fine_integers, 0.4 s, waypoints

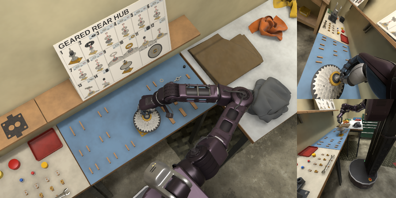R 393 -202 980, 0 0 -100, 67 74 0, 9, tips 13 27 105, 20 48 105, 5 48 105, -9 35 48, -18 35 44. Base. Camera 16 119 2256, 30 -26 -92, -67 -74 -1
39278,-20156,98034,11340,29278,46,893,1255,2657,10529,2010,4783,10542,465,4836,10524,-862,3545,4790,-1812,3457,4355,0,0,0

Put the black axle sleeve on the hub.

39286,-20118,97806,11347,29285,32,0,1323,3616,10268,1944,4289,10368,462,4523,10378,-871,3562,4764,-1764,3379,4419,2,1,0
